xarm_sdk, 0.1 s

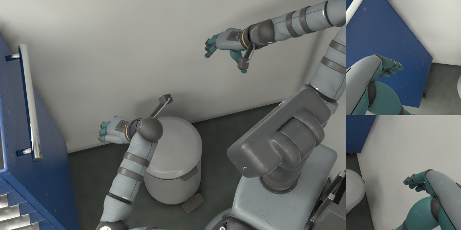R 344 -344 813, 0 0 -100, 100 0 0, 96, tips 15 -12 123, 21 106 124, 4 106 125, -13 107 122, -28 104 102. L 467 0 789, 0 0 -100, -100 0 0, 96, tips 15 12 123, 21 -106 124, 4 -106 125, -13 -107 122, -28 -104 102. Camera 26 383 2027, 27 -37 -89, -86 -52 -4
right.set_servo_cartesian([344.4, -343.7, 813.1, -179.9, -0.2, 90.1])
right.set_gripper_position(850)
right.move_thumb(14.9, -12.0, 123.1)
right.move_index(21.1, 105.6, 124.2)
right.move_middle(3.9, 106.3, 125.3)
right.move_ring(-12.6, 106.7, 121.6)
right.move_little(-28.2, 104.3, 102.2)
left.set_servo_cartesian([467.4, 0.2, 789.1, 179.8, 0.1, -89.9])
left.set_gripper_position(850)
left.move_thumb(15.1, 12.0, 123.1)
left.move_index(21.1, -105.7, 124.2)
left.move_middle(4.0, -106.2, 125.3)
left.move_ring(-12.5, -106.9, 121.5)
left.move_little(-28.1, -104.4, 102.2)

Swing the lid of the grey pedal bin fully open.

right.set_servo_cartesian([343.9, -343.0, 791.5, -179.9, -0.1, 90.1])
left.set_servo_cartesian([467.8, 0.6, 767.6, 179.9, 0.0, -89.9])
